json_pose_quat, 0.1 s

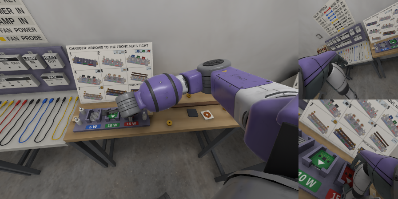R 475 -132 24, 0 2 -100, 90 -44 -1, 32, tips 15 15 109, 15 79 109, 6 45 63, -10 43 55. L 240 360 377, 0 0 -100, -100 0 0, 96, tips 15 12 123, 21 -106 124, 4 -106 125, -13 -107 122. Base. Head -32 49. Camera 148 -41 503, 56 -35 -75, -53 -85 0
{"right": {"position": [0.475, -0.132, 0.024], "rotation": [0.009, -0.848, -0.530, -0.004], "gripper": 0.032, "thumb": [0.015, 0.015, 0.109], "index": [0.015, 0.079, 0.109], "middle": [0.006, 0.045, 0.063], "ring": [-0.010, 0.043, 0.055]}, "left": {"position": [0.240, 0.360, 0.377], "rotation": [0.000, -0.707, 0.707, 0.000], "gripper": 0.096, "thumb": [0.015, 0.012, 0.123], "index": [0.021, -0.106, 0.124], "middle": [0.004, -0.106, 0.125], "ring": [-0.013, -0.107, 0.122]}, "base": [0.000, 0.000, 0.000], "head": [-0.554, 0.850]}

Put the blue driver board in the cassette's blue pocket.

{"right": {"position": [0.475, -0.132, 0.025], "gripper": 0.035, "thumb": [0.015, 0.014, 0.110], "index": [0.015, 0.080, 0.110], "middle": [0.006, 0.044, 0.068], "ring": [-0.010, 0.041, 0.061]}, "head": [-0.552, 0.848]}
